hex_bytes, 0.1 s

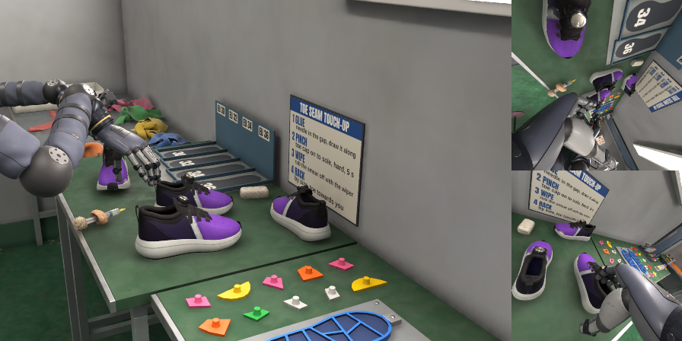R -279 488 1295, 10 99 2, 95 -9 -30, 84, tips 15 -3 124, 21 96 125, 4 96 125, -13 97 122, -28 97 106. L -393 399 1546, 78 -33 -53, -22 -94 27, 96, tips 15 12 123, 21 -106 124, 4 -106 125, -13 -107 122, -28 -104 102. Base. Camera 1504, 0 34 94, 100 0 0

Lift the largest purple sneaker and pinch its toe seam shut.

8038CC80C80F7E09622028008008008008008008008008008008008008008008007F7800804800800800000800800800800800800800800800800800800800800800800800800
